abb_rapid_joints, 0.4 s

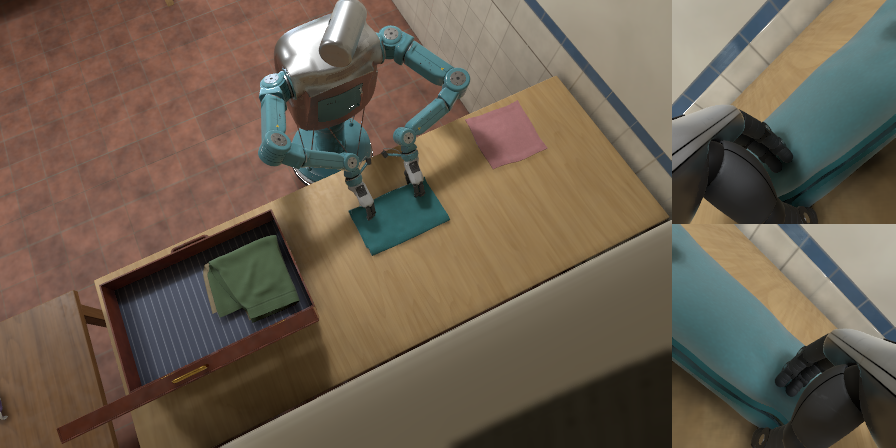R joints 125 24 -126 109 -136 59 -73, 615 -102 21, 18 1 -98, 98 0 18, 46, tips 15 16 124, 21 77 125, 4 78 125. L joints 102 32 -98 108 36 -74 87, 615 102 21, 18 0 -98, -98 0 -18, 50, tips 15 -13 125, 21 -78 126, 4 -78 125. Torso joints 161. Base. Camera 1153 -423 1602, -32 11 -94, 43 90 -4
T_ROB_R: MoveAbsJ [125.2,24.2,-126.4,108.5,-136.3,59.3,-73.3], vmax, fine, tool0;
T_ROB_R: g_MoveTo 46.5;
T_ROB_R: Set_thumb [15.2,16.0,124.3];
T_ROB_R: Set_index [20.9,77.3,125.3];
T_ROB_R: Set_middle [4.1,77.8,125.3];
T_ROB_L: MoveAbsJ [102.4,32.3,-97.9,108.2,36.4,-74.5,87.0], vmax, fine, tool0;
T_ROB_L: g_MoveTo 49.8;
T_ROB_L: Set_thumb [14.7,-13.2,124.5];
T_ROB_L: Set_index [21.0,-78.1,125.6];
T_ROB_L: Set_middle [4.0,-77.8,125.3];
Set_torso [160.6];
Set_base [0.0,0.0,0.0];

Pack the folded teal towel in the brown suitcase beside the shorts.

T_ROB_R: MoveAbsJ [124.5,24.0,-126.6,108.4,-139.1,60.0,-71.8], vmax, fine, tool0;
T_ROB_R: g_MoveTo 33.4;
T_ROB_R: Set_thumb [15.2,21.2,124.3];
T_ROB_R: Set_index [20.9,69.3,125.3];
T_ROB_R: Set_middle [4.2,69.9,125.3];
T_ROB_L: MoveAbsJ [101.8,32.2,-98.3,108.0,33.4,-74.0,87.9], vmax, fine, tool0;
T_ROB_L: g_MoveTo 35.8;
T_ROB_L: Set_thumb [14.8,-19.5,124.5];
T_ROB_L: Set_index [21.0,-69.3,125.6];
T_ROB_L: Set_middle [4.0,-70.0,125.3];
